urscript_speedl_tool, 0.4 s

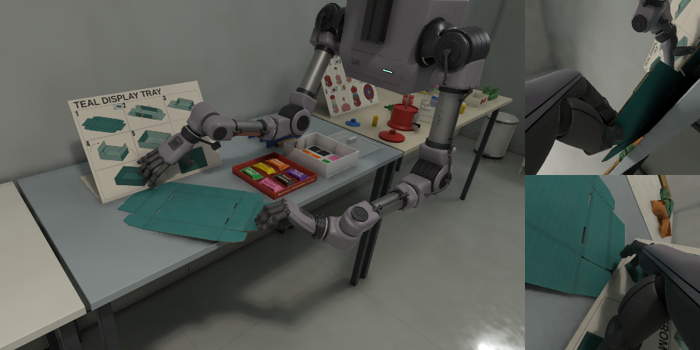R -260 592 1031, -27 92 29, -66 4 -75, 96, tips 16 -38 106, 29 132 105, 5 133 105, -19 136 99, -45 125 81. L 31 587 789, -91 41 -9, 42 88 -21, 0, tips 17 -42 124, 21 -54 127, 5 -52 124, -11 -48 122, -28 -49 110. Base. Camera 1378, 3 49 87, 100 -6 0

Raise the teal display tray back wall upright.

speedl(in_tool([-0.003, 0.022, -0.001, 0.00, 0.00, 0.00]), a=5) # right
rq_move(0) # right
set_thumb([0.000, 0.000, 0.000]) # right
set_index([0.000, 0.000, 0.000]) # right
set_middle([0.000, 0.000, 0.000]) # right
set_ring([0.003, -0.005, 0.006]) # right
set_little([0.000, 0.000, 0.000]) # right
speedl(in_tool([-0.059, 0.004, 0.024, 0.02, 0.07, 0.03]), a=5) # left
rq_move(254) # left
set_thumb([0.000, 0.000, 0.000]) # left
set_index([0.000, 0.000, 0.000]) # left
set_middle([0.000, 0.000, 0.000]) # left
set_ring([0.000, 0.000, 0.000]) # left
set_little([0.000, 0.000, 0.000]) # left
set_base([0.000, 0.000, 0.000])
